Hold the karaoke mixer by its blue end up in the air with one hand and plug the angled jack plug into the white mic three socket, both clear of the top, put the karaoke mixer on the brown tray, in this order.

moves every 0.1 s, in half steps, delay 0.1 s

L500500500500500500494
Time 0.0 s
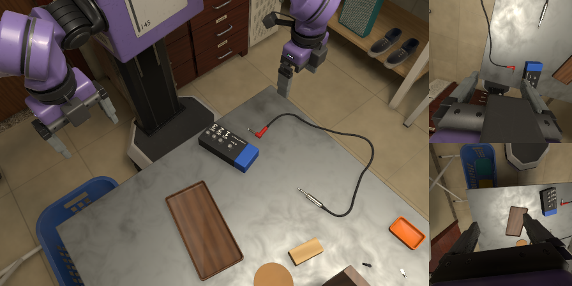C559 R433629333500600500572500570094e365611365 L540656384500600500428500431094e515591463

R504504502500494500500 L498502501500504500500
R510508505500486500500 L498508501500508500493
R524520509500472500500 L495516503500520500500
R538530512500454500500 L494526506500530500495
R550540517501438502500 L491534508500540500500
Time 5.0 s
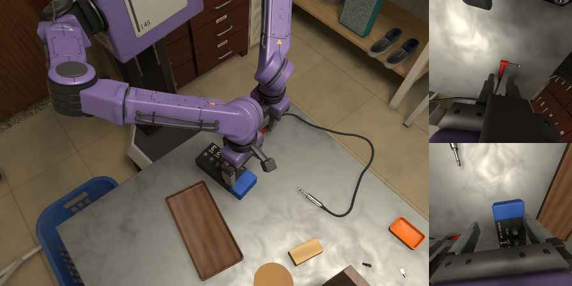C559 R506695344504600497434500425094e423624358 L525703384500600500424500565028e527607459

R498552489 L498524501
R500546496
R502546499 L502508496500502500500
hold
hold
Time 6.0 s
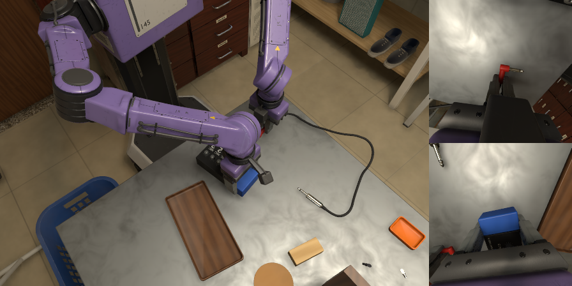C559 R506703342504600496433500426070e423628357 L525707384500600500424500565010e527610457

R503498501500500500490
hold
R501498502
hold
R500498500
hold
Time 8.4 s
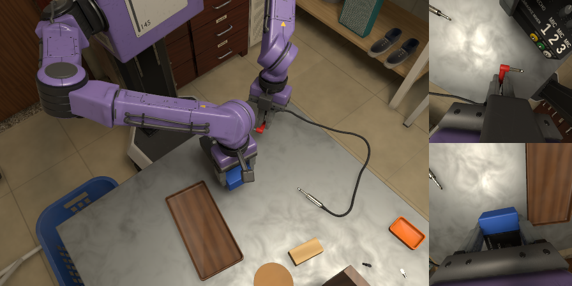C559 R501692342503600495410500456070e418623357 L522691377492597478410502543010e529602465

R462472499503548501500 L470466465478472513500
R462472499500550500500 L471482475485480509500
R462474499501548502500 L482492485490488506500
R462474499501548502500
R462474499503548501500
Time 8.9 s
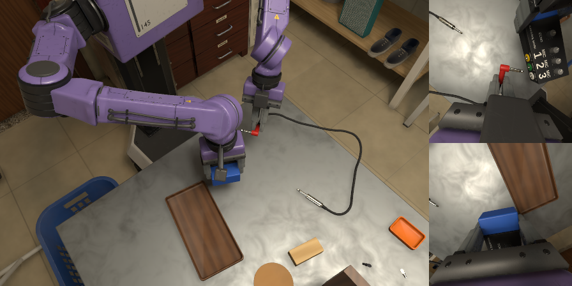C559 R494688341501600494401500487070e412620355 L517686371489593465404500528010e527598466

R462474499501548502500 L498498501
R462474499500548500500
R465476500500544500500
R472480500500536500500
R479484501502528499500
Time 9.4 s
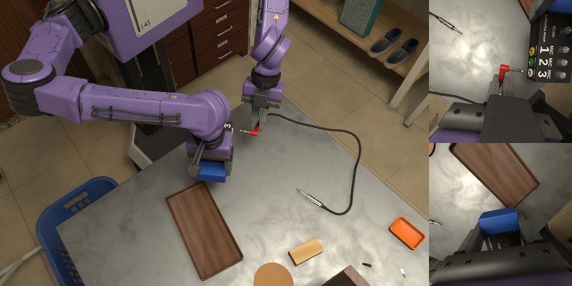C559 R486683341499600494402500520070e404618355 L517686371489593464404499528010e527598466

R487490501
hold
hold
hold
R501496502
hold
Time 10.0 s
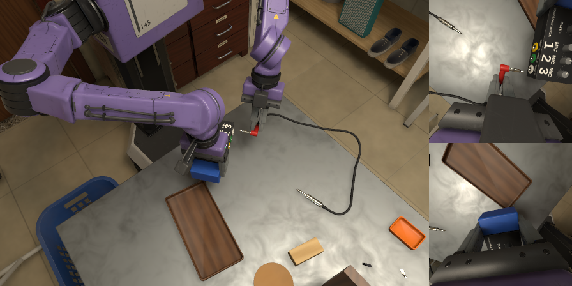C559 R485682341499600495404500527070e402618355 L517686371489593464404499528010e527598466

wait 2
L493504497502498499500
L489506493503496498500
L484506493
L483504499
L482500501
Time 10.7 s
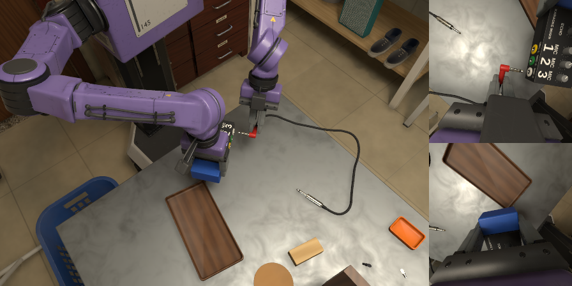C559 R485682341499600495404500527070e403617355 L515687370490593465404500526010e525598464

L483500506
L481498507
L478498506
R500498500502504499500 L476498507
R504496500502506499500 L475498508503502501500
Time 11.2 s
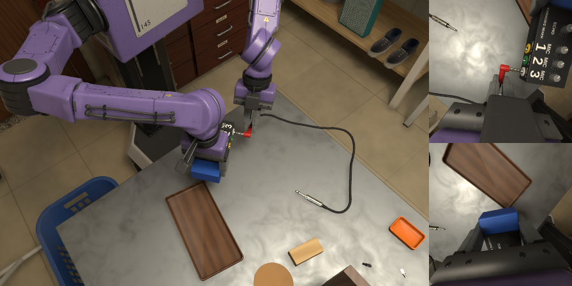C559 R485682341499600495404500527070e403617355 L511687371490593465403500526010e523596464

R507496500501510497500 L471496510511504498500
R511496498501512497500 L469494514521506497500
R512496497500516496500 L469492514530506496500
R511496496500518496500 L469490514535506496500
Re501512497 L468490512536506495500
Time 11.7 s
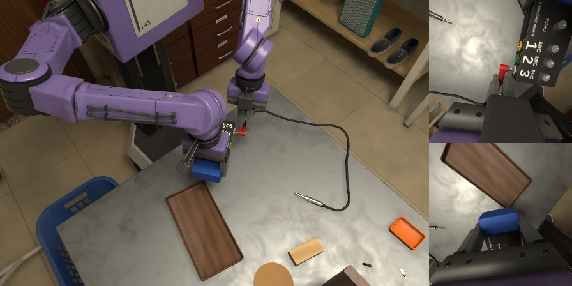C559 R485682341498600496404499528070e403618355 L508686373493597475404500526010e519595462

L471490510536506495500
L473490509536506495500
L473490509536506495500
L475490508536506495500
R510496497499516494500 L474492506535506496500e473550458
